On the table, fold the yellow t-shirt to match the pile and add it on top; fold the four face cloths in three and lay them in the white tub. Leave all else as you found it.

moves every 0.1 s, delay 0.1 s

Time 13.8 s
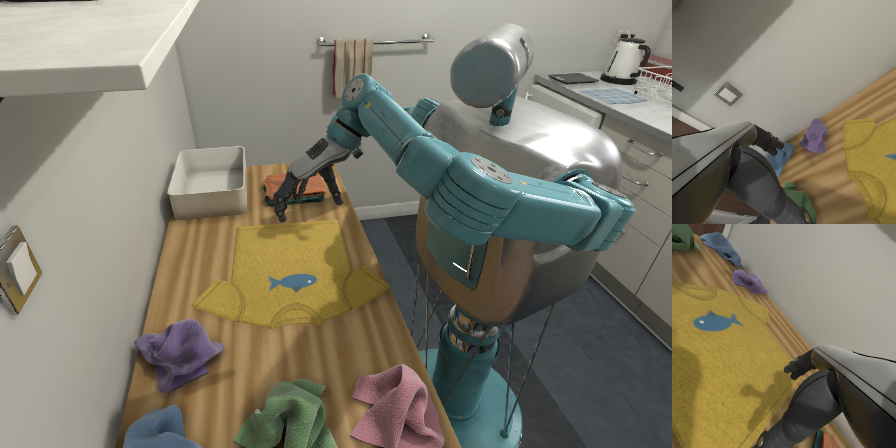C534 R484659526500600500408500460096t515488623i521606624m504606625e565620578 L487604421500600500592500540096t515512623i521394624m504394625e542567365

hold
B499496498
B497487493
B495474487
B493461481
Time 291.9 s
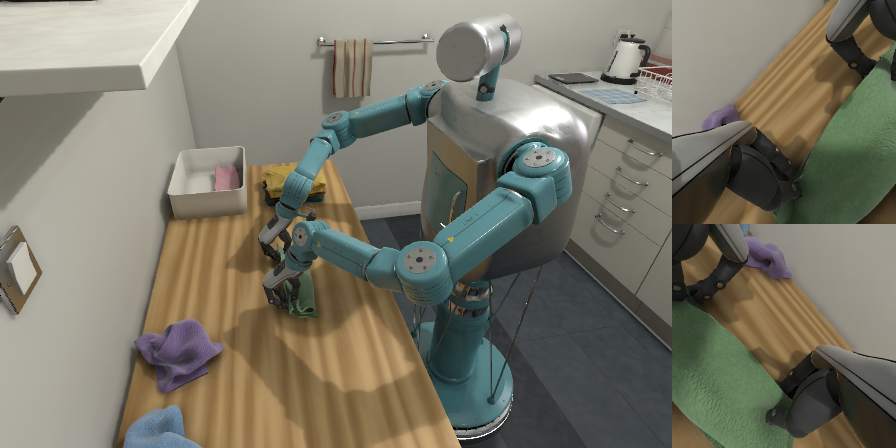C534 R459688486516599506408517465005t514528624i521547625m505548625e502620558 L469688441518598502598482509003t514470625i521451625m504452624e539625395

Rt506545479 Lt506456478
L500503499t506455478m501514493
hold
L500503499
hold
R499503501
L500503498
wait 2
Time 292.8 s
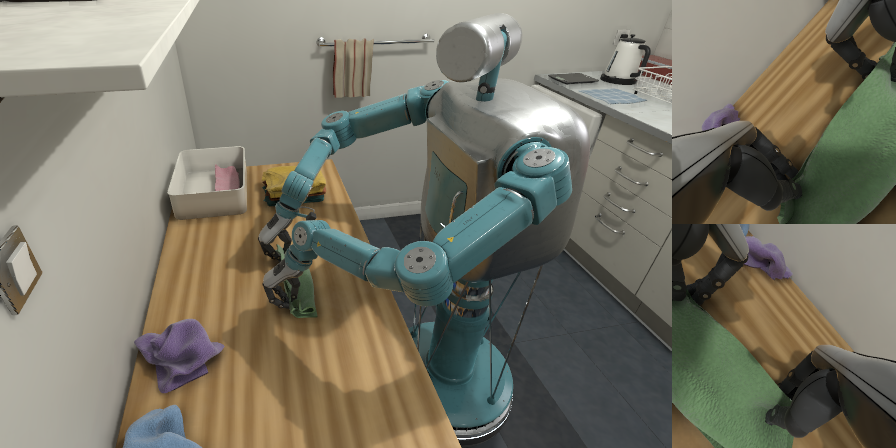C534 R459688486516599506408517465005t514528624i521547625m505548626e502620558 L469687441518598502598482509002t514470625i521452625m504453624e539625395

hold
L499503499
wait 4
R500497501 L501498498500500501500
R500491502500500501500 L502493498500500502500
R500483502499499502500 L504487499500500503500
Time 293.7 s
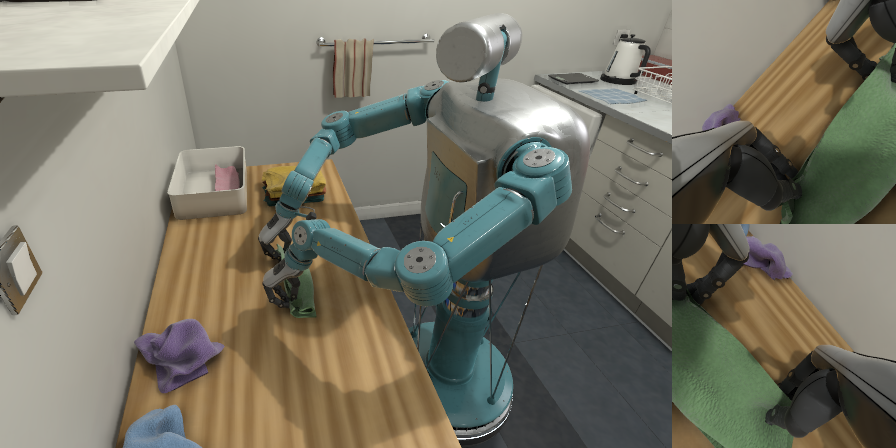C534 R459688486516598506408517465004t514528624i521547625m505548626e502620558 L469686441517598502598483509002t514470625i521453625m504453624e540625395

R502477502499499503500 L505480499499500503500t506455477
R505474502498500505500 L507477500499500505500m502513492
R507474503498500506500 L509477501499500507500
R509475503497500507500 L510476501499500507500
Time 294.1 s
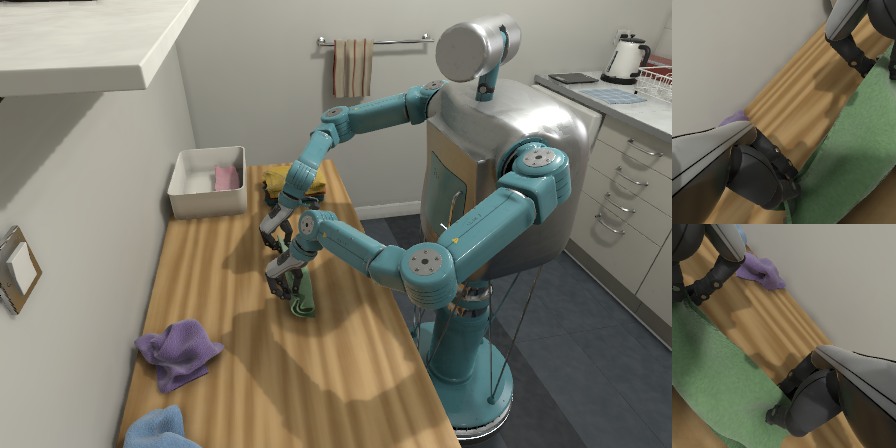C534 R460679487511599504407512464004t514528625i521547625m505548626e502617562 L471679441512599501599488509001t514469625i521452625m504453624e541623391

R509476504497500507500 L509475501499500507500
R506476503498500506500e500489511 L506475501499500507500
R502475501498500506500e499487508 L502476499499500506500
R497475500498500505500 L498476498500500505500
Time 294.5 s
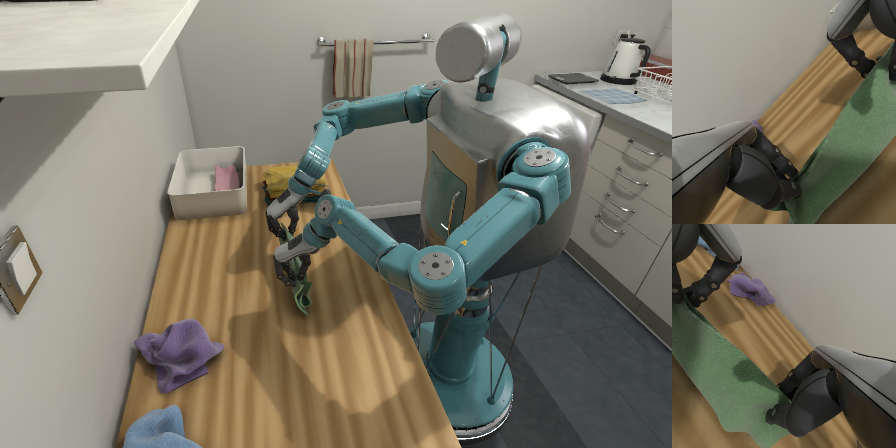C534 R463669488501600500407501464004t514528624i521547625m505548626e502614568 L474668442501600500600499509001t514469625i521452625m503453625e544620386

R494475500498500505500m501484490 L496475498500500505500e498487495
R492475499499500504500 L493475498499500505500
R490474499499500504500 L491475497499500505500
R489475498498500505500 L489476497499500504500
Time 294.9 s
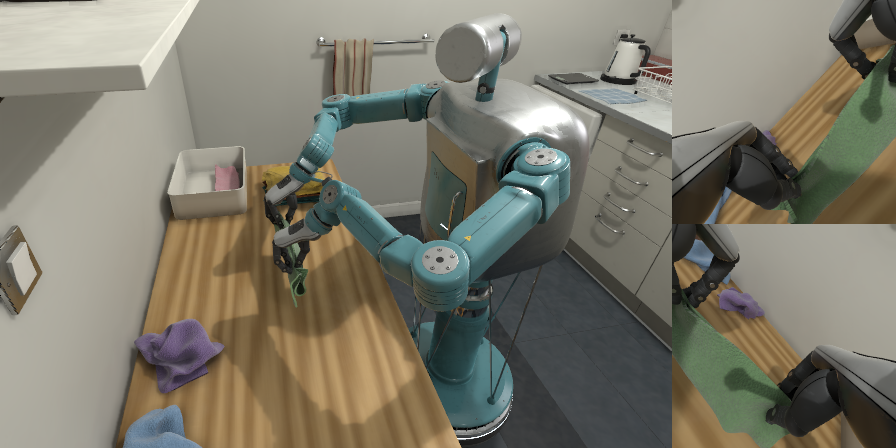C534 R461658487494600498407494464004t514529624i521548625m504549626e502610570 L472658442493600500599507509001t514469625i521452625m503453625e543616384

R488477498498500505500 L488477497499500504500
R487479498499500504500 L487479497500500504500
R487480498499500503500 L487480496500500504500m502514492
R485480497499500503500 L486481496
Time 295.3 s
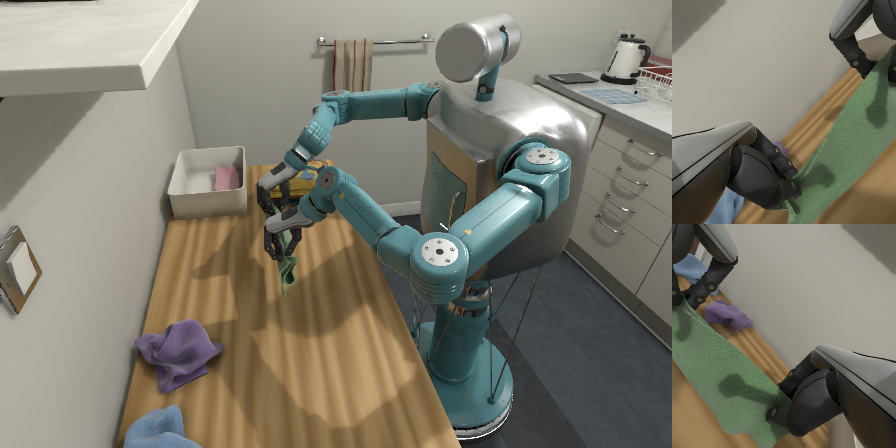C534 R456648486488599495407487464004t514529624i521548625m504549626e501606569 L467648440487599499599513509001t514469625i521452625m503453625e542612384

R484481496e497488494 L484482496499500502500
R482482496499500502500 L482482495499500503500
R481483496499500503500 L481483495500500503500
R479484496499500503500 L479484495500500503500
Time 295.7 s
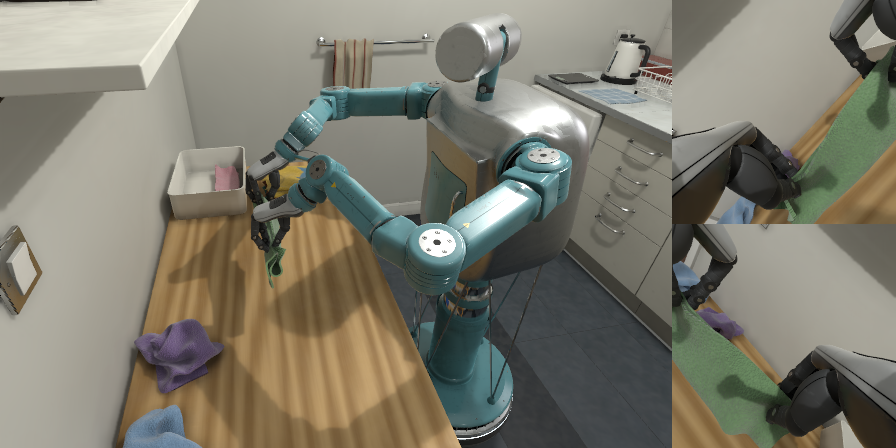C534 R450640484485599494408484465004t514529624i521548625m504549627e500602567 L460640439483599498598517509001t514469625i522452625m504452625e539608386

R478485495499499502500 L478485494
R482489496499499502500 L482489495500501502500
R487492497 L487492497
R493495499 L493496498
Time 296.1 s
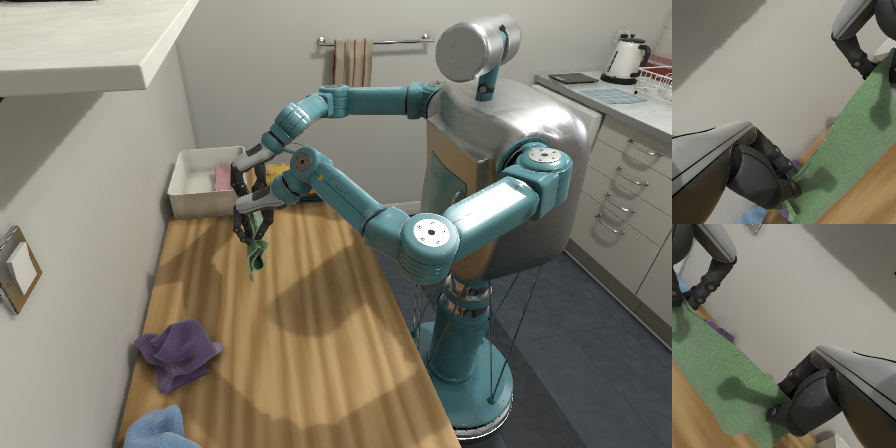C534 R441634483482598493409481464004t514529624i521548625m504549627e499600563 L452634437480598499598520508001t514469625i522452625m504452625e537605389

Le500495499
hold
hold
hold
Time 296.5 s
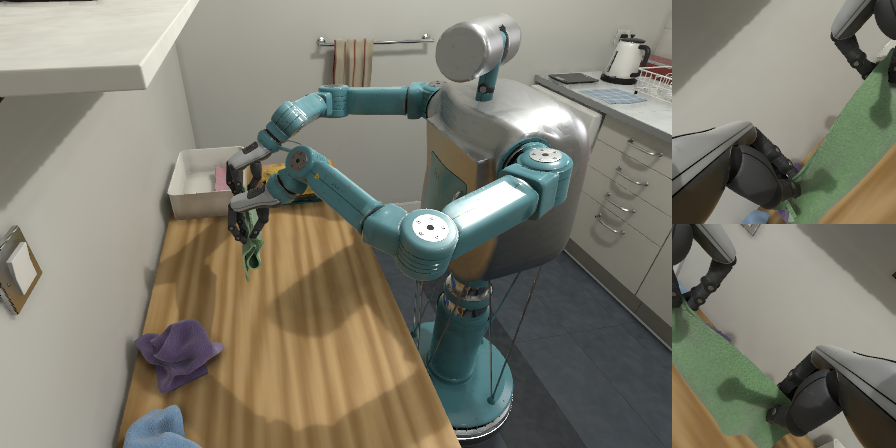C534 R439633482481598492409480464004t514529624i521548625m504549627e498599562 L450633436480598499598520508001t514469625i522452625m504452626e536604389

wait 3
B500499500
B501496500
B501490500
B502483500
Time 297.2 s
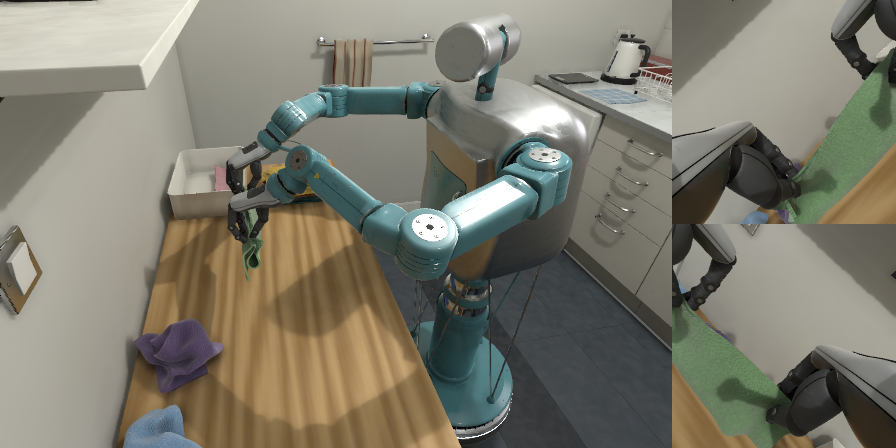C534 R439633483481598493409480464004t514529624i521548625m504549627e498599563 L450633437480598499598520508001t514469625i522452625m504452626e536604390

B504475500
B505468500
R499501501 B505461501
B506455501
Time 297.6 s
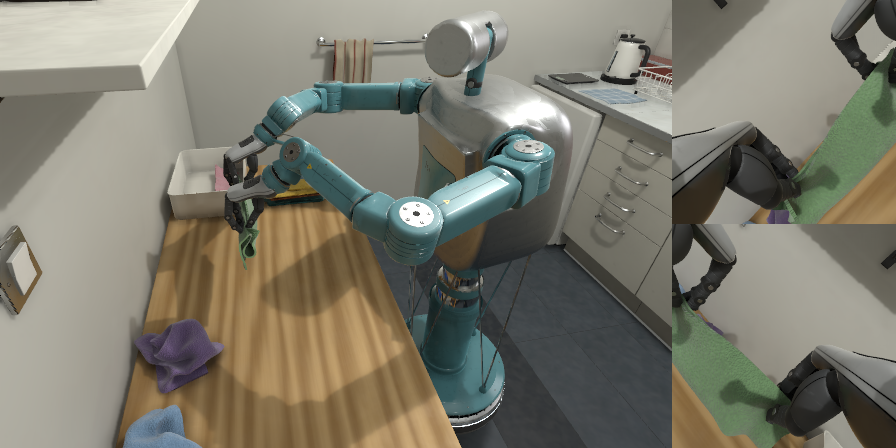C534 R435633494481598493409480464004t514529624i521548625m504549627e494599573 L445633449480598499598520508001t514469625i522452625m504452626e532604399

B507449500
B508445500
B509441501
B509437501
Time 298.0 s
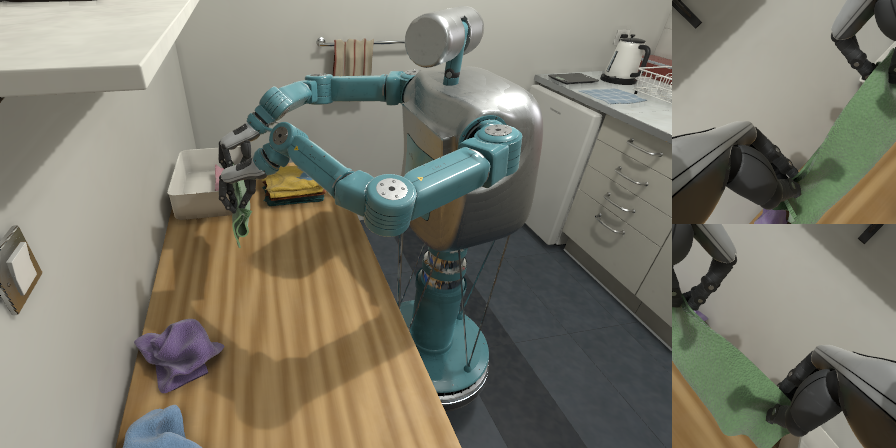C534 R426633516481598492409480464004t514529624i521548625m504549627e486599594 L437633471480598499598520508001t514469625i522452625m504452626e525604420

B509434501
B509432501
B510431501
B510431500
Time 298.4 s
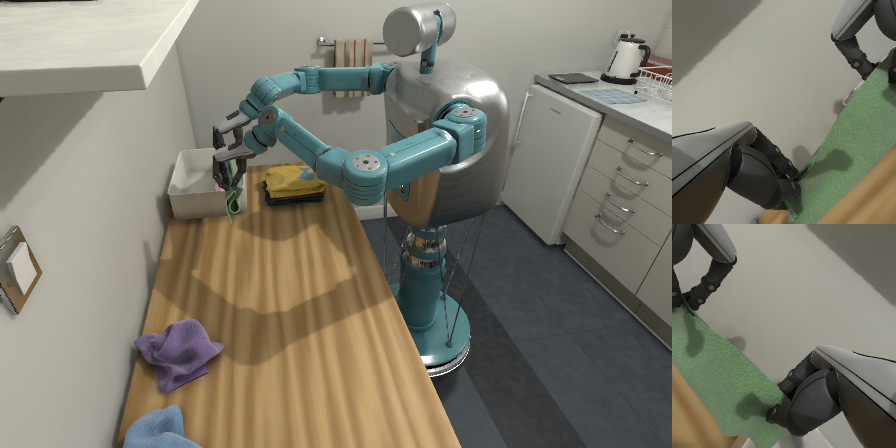C534 R416633544481598492409480464004t514529624i521548625m504549627e476599621 L427633498480598498598520509001t514468625i522452625m504452626e515604447

B510432500
B510433501
B509435501
B508438501
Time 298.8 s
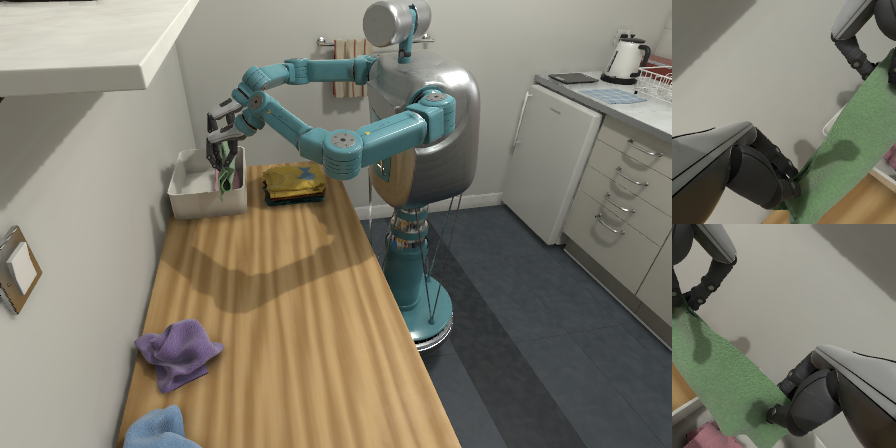C534 R404633572481598492409480464004t514529624i521548625m504549627e464599649 L415633526480598498597520509001t514469625i522452625m504452626e503604476

B508442500
B508446500
B507451501
B506457501
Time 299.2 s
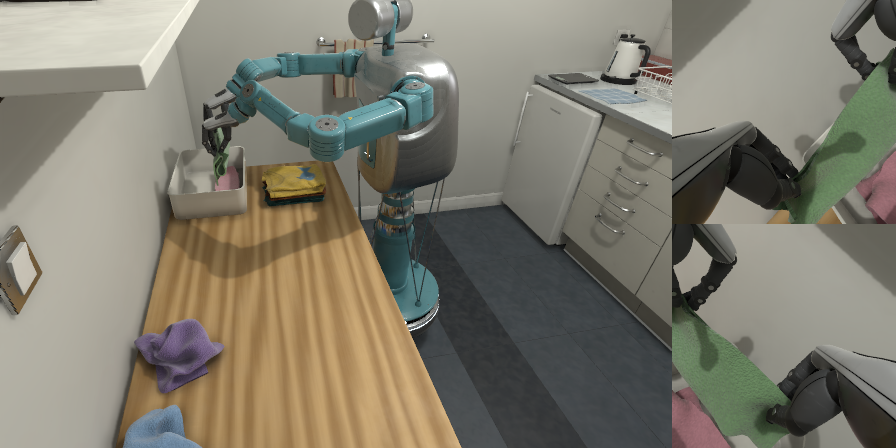C534 R395633596481598492409480464004t514529624i521548625m504549627e455599674 L406633550480598498597520509001t514469625i522452625m504452626e494604501

B505463500
B504470500
B503477500
B503484500
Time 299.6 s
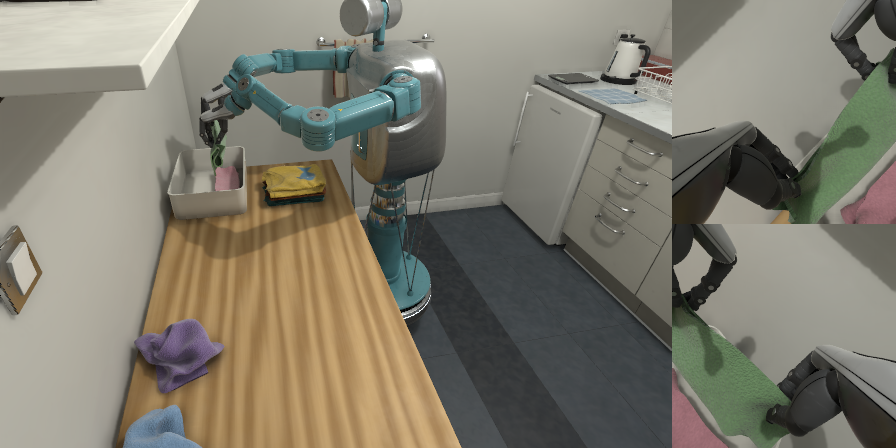C534 R390633610481598492409480464004t514529624i521548625m504549627e448599690 L401633565480598498597520509001t514469625i522452625m504452626e488604517

B502492500
hold
hold
hold
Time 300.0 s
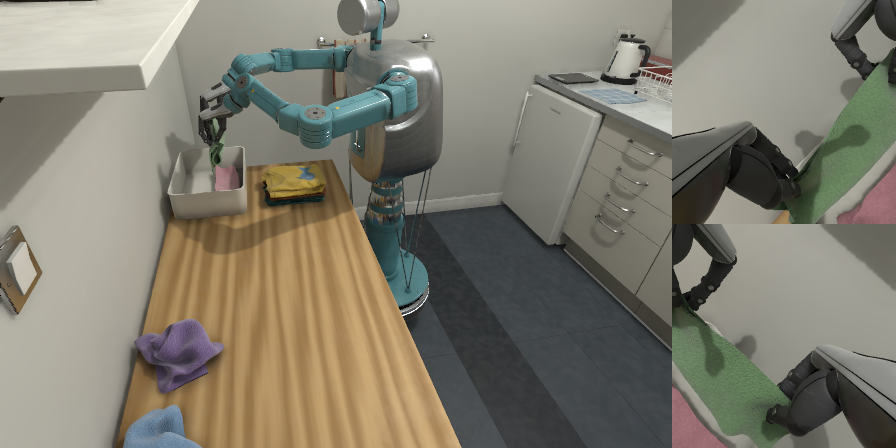C534 R388633613481598492409480464004t514529624i521548625m504549627e447599694 L399633567480598498597520509001t514469625i522452625m504452626e486604521

hold
hold
hold
hold
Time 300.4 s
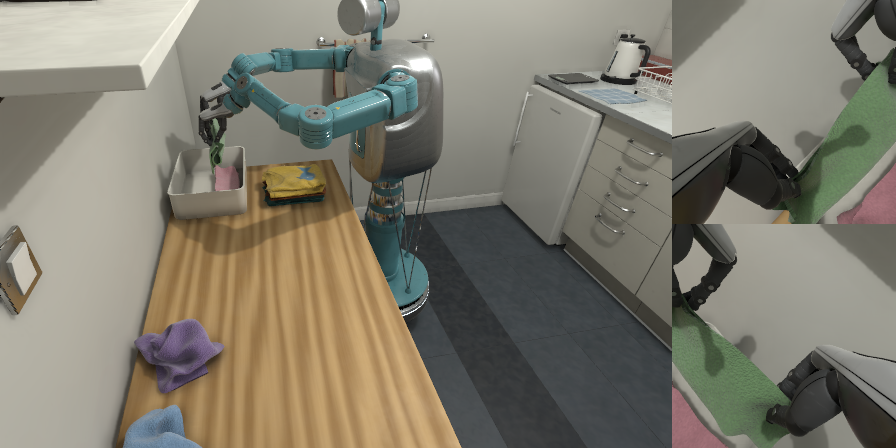C534 R388633613481598492409480464004t514529624i521548625m504549627e447599694 L399633567480598498597520509001t514469625i522452625m504452626e486604521

R500500500 L500500500
hold
hold
hold
hold
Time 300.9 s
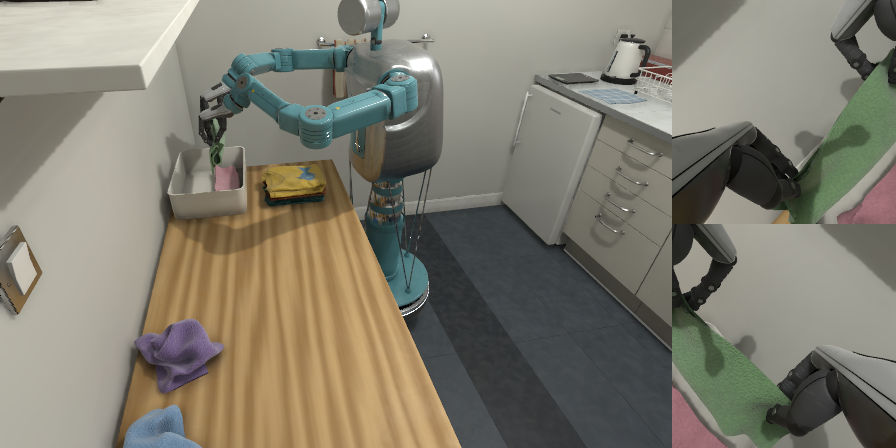C534 R388633613481598492409480464004t514529624i521548625m504549627e447599694 L399633567480598498597520509001t514469625i522452625m504452625e486604521

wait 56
R496502499 L496502498
R492504497500500501500 L491504496500500501500
R488506495499500502500 L486506495500500502500
R486507493499500502500 L484508494
